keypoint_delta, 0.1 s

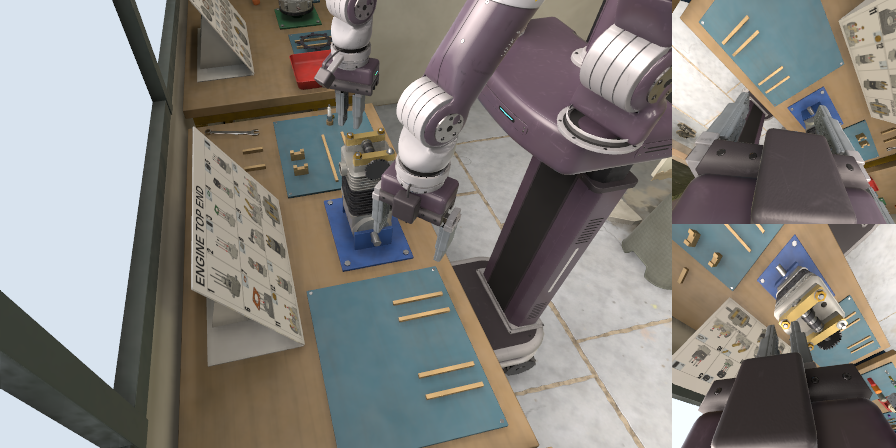R 18 491 714, 0 100 0, 94 0 -35, 21. L 104 505 419, 0 100 0, -83 0 56, 94. Base. Camera 787, -2 75 66, 100 2 0

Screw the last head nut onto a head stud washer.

R499491510499500499501499503 L500500500 B500500500
